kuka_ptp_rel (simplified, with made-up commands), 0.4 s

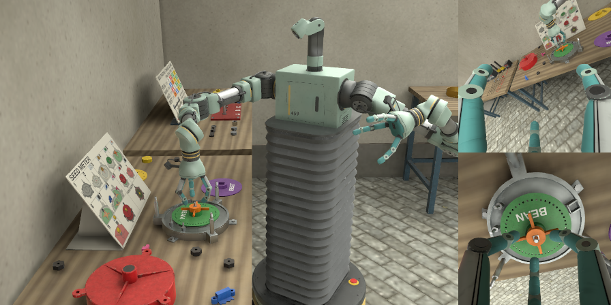R joints 86 22 -88 61 121 -107 -92, 627 -176 103, 0 0 -100, -97 26 1, 56, tips 0 -36 146, 32 18 147, -31 18 146. L joints -28 60 61 135 -87 68 -132, 364 341 333, 71 -64 -29, -69 -72 -11, 142, tips 0 82 147, 71 -41 147, -71 -41 147. Torso joints 372. Base. Camera 1769 741 844, -77 -52 -37, -55 84 -3

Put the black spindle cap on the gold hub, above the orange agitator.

R: PTP_REL {A1 0.59, A2 0.10, A3 0.04, A4 0.17, A5 0.72, A6 -0.72, A7 0.43}
R: GRIP(55.8)
